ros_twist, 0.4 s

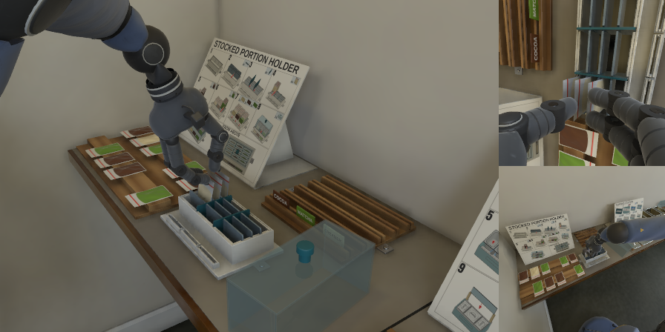R 689 -83 109, 37 2 -93, -93 -5 -37, 10, tips 0 -17 176, 15 16 178, -15 16 178. Base. Camera 343 -853 518, 45 78 -44, 86 -50 -1

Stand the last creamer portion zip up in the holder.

twist: {linear: {x: 0.007, y: 0.139, z: 0.031}, angular: {x: -0.02, y: 0.47, z: 0.00}}
gripper: {position: 0.054}
thumb: {thumb_x: 0.000, thumb_y: -0.062, thumb_z: 0.000}
index: {index_x: 0.000, index_y: 0.063, index_z: 0.000}
middle: {middle_x: 0.000, middle_y: 0.064, middle_z: 0.000}
cmd_vel: {linear: {x: 0.000, y: 0.000}, angular: {z: 0.000}}
